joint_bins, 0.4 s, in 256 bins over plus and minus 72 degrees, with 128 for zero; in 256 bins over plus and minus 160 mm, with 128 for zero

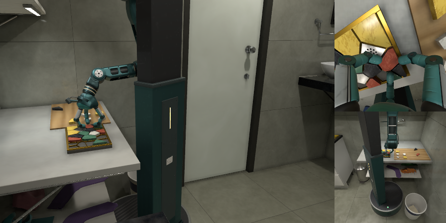R joints -61 -24 108 27 -51 137, 148 208 27, 0 2 -100, 6 -100 -2, 42, tips 0 -29 137, 25 14 136, -26 15 136. Torso joints 810. Base. Camera -887 925 470, 59 -75 -29, -78 -62 1

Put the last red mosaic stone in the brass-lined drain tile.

128 128 130 128 127 129 81 128 127 128 129 129 128 127 128 128 128 128 128 128
